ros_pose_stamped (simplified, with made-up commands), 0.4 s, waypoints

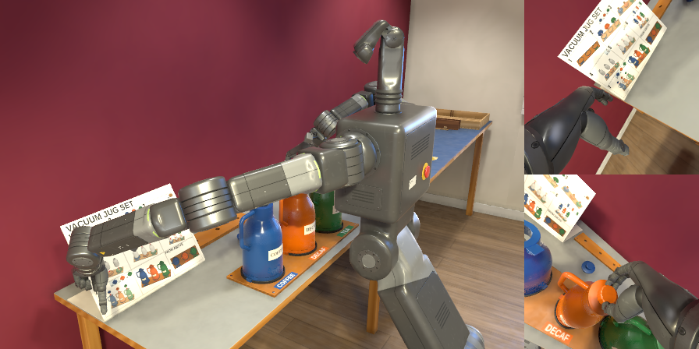R 363 -166 286, -1 0 -100, 100 7 -1, 28, tips 14 25 124, 25 68 125, 7 69 125, -10 43 56, -22 42 51. L 484 572 165, 0 0 -100, -86 51 0, 92, tips 15 6 125, 23 -101 125, 6 -100 125, -10 -41 66, -21 -39 59. Base. Camera -410 1107 811, 56 -76 -33, -81 -58 -2
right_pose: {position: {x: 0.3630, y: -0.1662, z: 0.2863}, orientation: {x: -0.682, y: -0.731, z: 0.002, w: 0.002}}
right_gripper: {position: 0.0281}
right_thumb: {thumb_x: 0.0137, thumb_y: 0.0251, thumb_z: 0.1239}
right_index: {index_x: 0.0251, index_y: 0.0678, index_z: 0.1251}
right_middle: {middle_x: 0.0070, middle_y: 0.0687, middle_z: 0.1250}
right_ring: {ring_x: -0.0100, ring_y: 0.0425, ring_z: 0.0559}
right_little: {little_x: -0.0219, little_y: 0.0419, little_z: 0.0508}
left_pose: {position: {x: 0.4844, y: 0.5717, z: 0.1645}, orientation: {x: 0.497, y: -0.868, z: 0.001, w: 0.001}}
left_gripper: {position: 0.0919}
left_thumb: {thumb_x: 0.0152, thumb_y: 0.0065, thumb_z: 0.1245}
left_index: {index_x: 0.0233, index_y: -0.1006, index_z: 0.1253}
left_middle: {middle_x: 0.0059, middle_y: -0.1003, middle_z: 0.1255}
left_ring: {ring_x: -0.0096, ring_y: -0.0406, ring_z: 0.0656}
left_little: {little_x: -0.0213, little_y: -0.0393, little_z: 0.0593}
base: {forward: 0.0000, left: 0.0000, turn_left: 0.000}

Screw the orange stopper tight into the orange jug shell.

right_pose: {position: {x: 0.3638, y: -0.1655, z: 0.2845}, orientation: {x: -0.899, y: -0.437, z: 0.003, w: -0.003}}
right_gripper: {position: 0.0117}
right_thumb: {thumb_x: 0.0236, thumb_y: 0.0653, thumb_z: 0.1057}
right_index: {index_x: 0.0214, index_y: 0.0457, index_z: 0.1173}
right_middle: {middle_x: 0.0053, middle_y: 0.0470, middle_z: 0.1161}
right_ring: {ring_x: -0.0101, ring_y: 0.0427, ring_z: 0.0556}
right_little: {little_x: -0.0215, little_y: 0.0419, little_z: 0.0507}
left_pose: {position: {x: 0.4855, y: 0.5720, z: 0.1638}, orientation: {x: 0.497, y: -0.868, z: 0.001, w: 0.002}}
left_gripper: {position: 0.0920}
left_thumb: {thumb_x: 0.0151, thumb_y: 0.0066, thumb_z: 0.1245}
left_index: {index_x: 0.0234, index_y: -0.0998, index_z: 0.1259}
left_middle: {middle_x: 0.0059, middle_y: -0.1007, middle_z: 0.1254}
left_ring: {ring_x: -0.0096, ring_y: -0.0406, ring_z: 0.0649}
left_little: {little_x: -0.0213, little_y: -0.0396, little_z: 0.0594}
base: {forward: 0.0000, left: -0.0001, turn_left: 0.000}
